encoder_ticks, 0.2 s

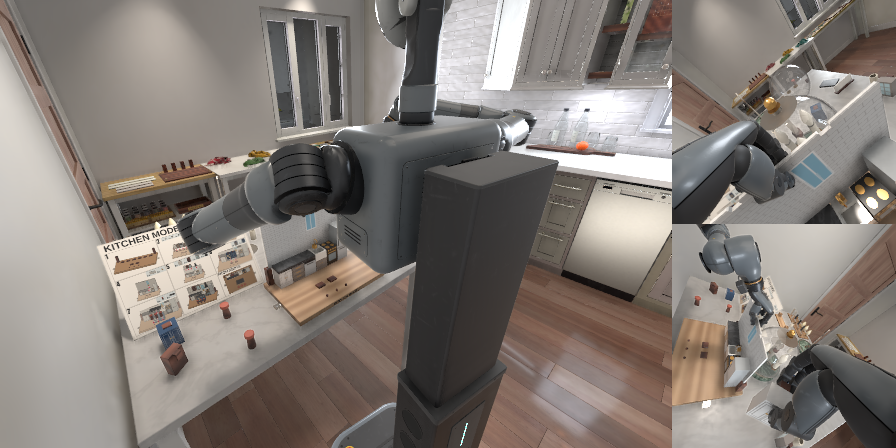R joints 29 87 -14 121 107 -66 -18, 510 -250 1245, 1 0 -100, 53 85 0, 27, tips 17 23 123, 26 71 125, 6 63 123, -14 43 56. L joints 45 46 -62 125 22 -92 84, 525 57 1112, 5 0 -100, -99 -10 -5, 0, tips 17 -38 123, 24 -55 124, 6 -54 125, -14 -43 56. Torso joints 829. Base. Camera -347 388 1524, 79 -42 -45, -49 -87 -5
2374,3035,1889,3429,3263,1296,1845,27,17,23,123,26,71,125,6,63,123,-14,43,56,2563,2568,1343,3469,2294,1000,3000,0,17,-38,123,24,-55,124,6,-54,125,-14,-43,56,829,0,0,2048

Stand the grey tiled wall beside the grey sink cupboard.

2377,3033,1887,3429,3261,1295,1847,12,19,40,119,25,56,121,6,59,122,-13,43,56,2557,2570,1340,3468,2288,1006,3001,0,21,-69,108,23,-37,115,6,-38,116,-14,-43,56,829,0,0,2048
